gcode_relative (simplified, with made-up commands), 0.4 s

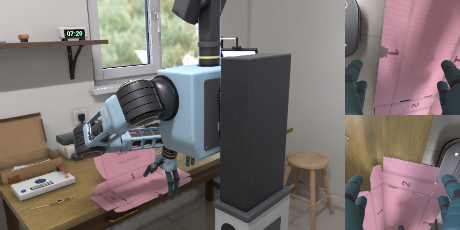R 393 -192 81, 26 20 -94, -95 -10 -28, 112, tips 19 -66 131, 19 66 131, -19 66 131, -19 -66 131. L 325 -28 38, 37 3 -93, 91 17 37, 112, tips 19 65 131, 19 -67 131, -19 -66 131, -19 65 131. Base. Camera -535 673 584, 72 -65 -25, -67 -74 -3

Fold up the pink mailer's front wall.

T1 G91 G1 X-23.3 Y28.1 Z-9.8 A-1.9 B-3.2 C-2.7 S111.6
T2 G91 G1 X24.4 Y30.2 Z14.3 A-3.9 B6.9 C25.9 S111.7
